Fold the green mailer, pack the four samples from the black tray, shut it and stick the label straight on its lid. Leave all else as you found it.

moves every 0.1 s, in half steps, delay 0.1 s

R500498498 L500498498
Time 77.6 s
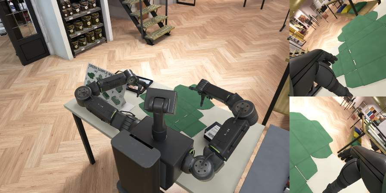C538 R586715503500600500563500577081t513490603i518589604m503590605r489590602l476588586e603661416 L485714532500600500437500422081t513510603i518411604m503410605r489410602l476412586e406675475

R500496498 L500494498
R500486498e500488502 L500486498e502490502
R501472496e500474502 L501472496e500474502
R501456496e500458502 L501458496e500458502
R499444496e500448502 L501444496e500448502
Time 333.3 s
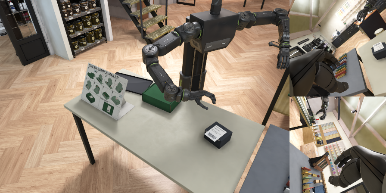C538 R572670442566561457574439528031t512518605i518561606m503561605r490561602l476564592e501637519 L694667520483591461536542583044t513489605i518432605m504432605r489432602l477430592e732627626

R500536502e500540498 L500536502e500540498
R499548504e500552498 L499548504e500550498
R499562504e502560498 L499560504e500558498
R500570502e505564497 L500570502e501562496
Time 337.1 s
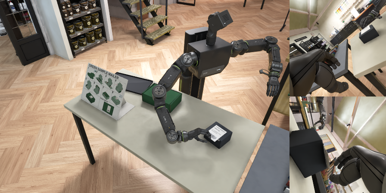C538 R579736444584543467554426540021t513523605i518556605m503556605r490557602l477559592e513704512 L694718519483591461536542583044t513489605i518432605m504432605r489432602l477430592e732678626

R529502523t500504500i500494500m500495500r500495500l500494500
R519502517t500504500i500494500m500495500r500495500l500494500
R511500510t500504500i500495500m500495500r500495500l500494500
Rt500504500i500499500m500495500r500495500l500494500
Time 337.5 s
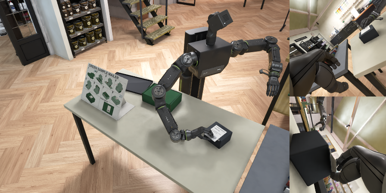C538 R584737448585543468553425540010t513528604i518551606m503550605r490552602l477551592e512704513 L694718519483591461536542583044t513489605i518432605m504432605r489432602l477430592e732678626

Rt500504500m500495500r500495500l500495500
Rt500500499m500495500r500495500 L500500502
Rt500505498i500495499m500499499r500494500l500497499
Rt501510496i500492497m500499498r500496500
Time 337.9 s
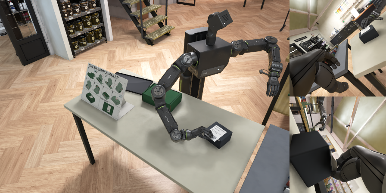C538 R584737448585543468553425540004t513530605i517550606m503544606r490546602l477545592e512704513 L694718519483591461536542583044t513489605i518432605m504432605r489432602l477430592e732678626

Rt502515495i500490497m500499498
hold
R501502504
Rt502511496
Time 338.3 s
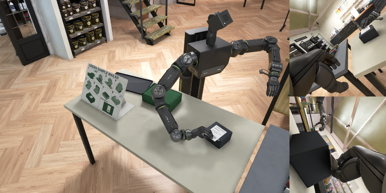C538 R584737448585542468553425540000t512533604i518549606m503543604r490542602l477543591e512704513 L694718519483591461536542583044t513489605i518432605m504432605r489432602l477430592e732678626

Rt502510496
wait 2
R501500504
R501496504i499490496
R501488504
R501480504
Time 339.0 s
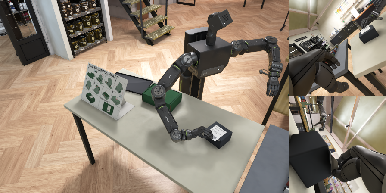C538 R584736448585542468553425540000t512534603i518549606m503543603r490542602l477543591e512704513 L694718519483591461536542583044t513489605i518432605m504432605r489432602l477430592e732678626

R501470504i500490496m500499500
R500460502m500498499
R496448499
R492438499t502506498i499494498
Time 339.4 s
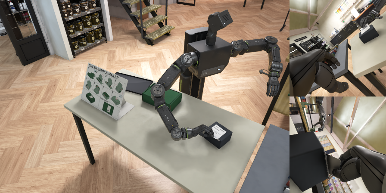C538 R585733448585543468553425540000t512535603i518545605m503544604r490542602l477543591e511702513 L694718519483591461536542583044t513489605i518432605m504432605r489432602l477430592e732678626

R490428496t502503499i499496498
R491418494
R491410494
R492408497i500496499
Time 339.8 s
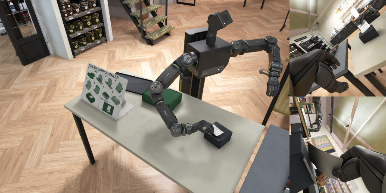C538 R584723448584543468553425540000t512535603i517545604m503544604r490542602l477543591e508698514 L694718519483591461536542583044t513489605i518432605m504432605r489432602l477430592e732678626

R494420499
R496436499
R498458502
hold
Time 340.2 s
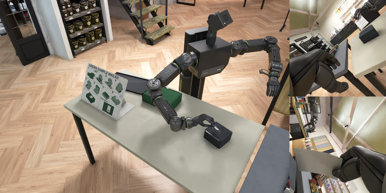C538 R583710447584543468553425540000t512535603i518545605m503543604r490542602l477543591e505693515 L694718519483591461536542583044t513489605i518432605m504432605r489432602l477430592e732678626

hold
R500496502
Rm501496498
hold
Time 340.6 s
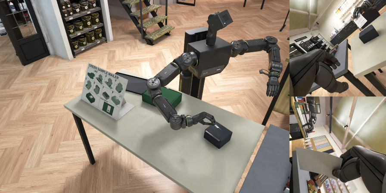C538 R583707447584543468553425540000t512535603i518545605m503543604r490542602l477543591e505692515 L694718519483591461536542583044t513489605i518432605m504432605r489432602l477430592e732678626

L500498502
R500492502e503488496 L500492502e500494498
R500480502e500476498 L500480502e500480498
R500462502e500460498 L500464502e500464498
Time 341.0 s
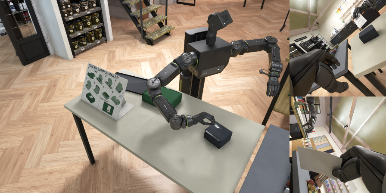C538 R583707447585543468553425540000t513534603i518545605m504543604r490542602l477543591e505691515 L694718519483591461536542583044t513489605i518432605m504432605r489432602l477430592e732678626

R500448502e500450498 L500446502e500452498
R500434502e500444500 L500434502e500446500
R500434502e500444500 L500434502e500444500
R500434502e500442500 L500436502e500444500
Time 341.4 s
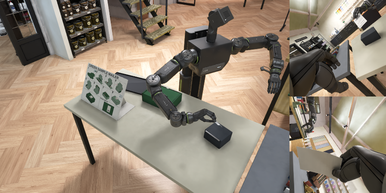C538 R583700447585543468553425540000t513534603i518545605m504543604r490542602l477543591e504684515 L694711519483591461536542583044t513489605i518432605m504432605r489432602l477430592e732672626

R500442502e502444498 L500442502e500446498
R500444502e502446498 L500444502e500446498
R500444502e502446498 L500444502e500446498
R499444504e502446498 L500444502e500446498
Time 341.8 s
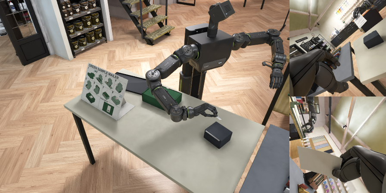C538 R583690447585543468553425540000t513534603i518545605m504543604r490542602l477543591e504675515 L694701519483591461536542583044t513489605i518432605m504432605r489432602l477430592e732663626

R499442504e500444498 L500442502e500444498
R500442502e502444498 L500444502e500444498
R500442502e502444498 L500442502e500444498
R500444502e502444498 L500444502e500444498
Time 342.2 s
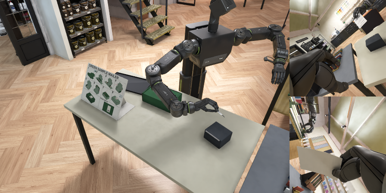C538 R583681447585543468553425540000t513534603i518545605m504543604r490542602l477543591e504667515 L694692519483591461536542583044t513489605i518432605m504432605r489432602l477430592e732654626

R500448502e502446498 L498450502e500444498
R500458502e504452499 L497460504e501450496
L499474504
hold
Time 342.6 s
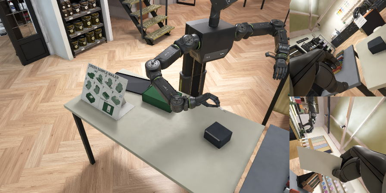C538 R583673447585543468553425540000t513534603i518545605m504543604r490542602l477543591e504658515 L694684519483591461536542583044t513489605i518432605m504432605r489432602l477430592e732645626

hold
hold
hold
R503502507498504500500 L492502497
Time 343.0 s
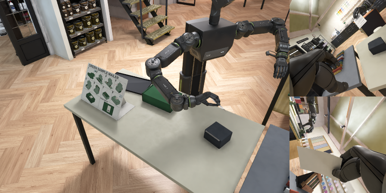C538 R583672447585543468553425540000t513534603i518545605m504543604r490542602l477543591e505656515 L694683519483591461536542583044t513489605i518432605m504432605r489432602l477430592e732643626

R506506513498510500500 L485506493502500498500
R513516518496520499500 L470516485507502497500
R520522526496528499500 L459522479511502496500
R525530531494536499500 L448528471513504494500
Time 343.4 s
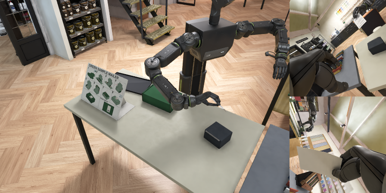C538 R584673448583542464555426539000t513534603i518545605m504543604r490542602l477543591e503656517 L692684518484591463537541584044t513489605i518432605m504432605r489432602l477430592e733644624

R529534535494540499500 L442532468513502492500
R530538538494542499500 L441534466513502492500
R532538538494542501500 L439534465513502492500e502538415
R532540540494542501500 L439534465513502492500
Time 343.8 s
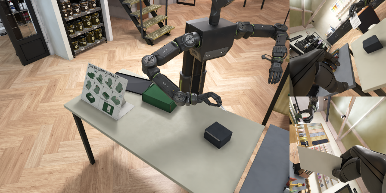C538 R588678451574540446561426529000t513534603i518545605m504543604r490542602l477543591e498655523 L684689514486594470539533586044t513489605i518432605m504432605r489432602l477430592e734651613

R532540538494542501500 L439534465513504492500
R532542540494544501500 L439534467515504492500
R532540538494544501500e504560523 L439534467515504492500
R532540538494544501500 L439536467515502492500
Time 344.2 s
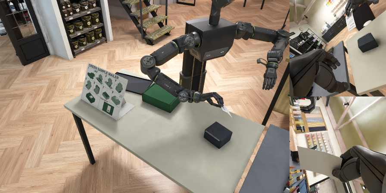C538 R593684456560537429566426517000t513534603i518545605m504543604r490542602l477543591e497659527 L675695508490597478542525587044t513489605i518432605m504432605r489432602l477430592e733657599

R532540538494542501500 L437536465513502492500
R533540536494544501500 L437536465513504492500
R533540536494544501500 L437534467513504492500
R533540534494544501500 L439534467513504492500
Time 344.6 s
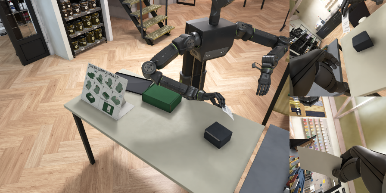C538 R597689461545535418568426505000t513534603i518545605m504543604r490542602l477543591e499671530 L666700503493599485544517588044t513489605i518432605m504432605r489432602l477430592e729663585

R533542534494544501500 L439534467513502492500
R533542534493544503500 L439536465513502492500
R533540534494544501500 L439536465515504492500
R535540534494544501500 L439536465515504492500
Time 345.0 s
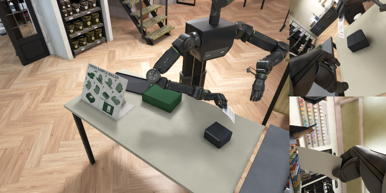C538 R602697466521532408567426490000t513534603i518545605m504543604r490542602l477543591e507686534 L656707498497600494546507588044t513489605i518432605m504432605r489432602l477430592e723667572

R535538534494544501500 L439536467515504492500e445510426
R533536532494542501500 L441534468513502492500
R531534532494538501500 L444532470511502494500
R526528525494532499500 L455524476509502495500
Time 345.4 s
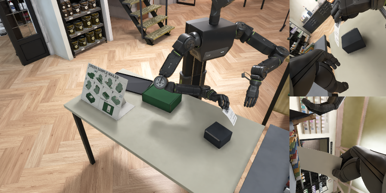C538 R606703470499528404563426477000t513534603i518545605m504543604r490542602l477543591e520701540 L646713492502600503548497588044t513489605i518432605m504432605r489432602l477430592e714669561

R521520520496524499500 L466518484507502497500
R512512512 L479510490
hold
R501502504
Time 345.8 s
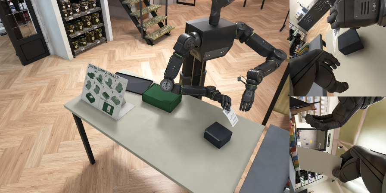C538 R610707473484526405559425470000t513534603i518545605m504543604r490542602l477543591e530708544 L640716489504600507549492587044t513489605i518432605m504432605r489432602l477430592e708670554

hold
hold
hold
B500501496
B500503490
